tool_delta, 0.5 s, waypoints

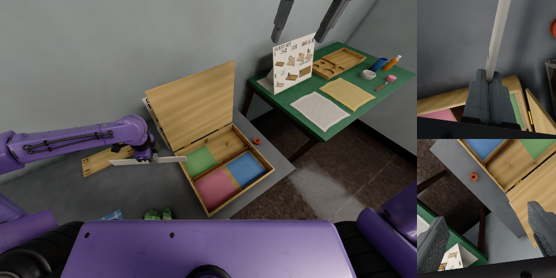R 210 142 379, 0 100 0, -100 0 0, 94. L -231 549 248, 3 100 -3, -5 3 100, 5. Base. Head 0 57. Camera 706, 0 84 54, 100 0 0

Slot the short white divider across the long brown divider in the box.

R500500500500500500500 L282457514500504565495 B500500500 E500500
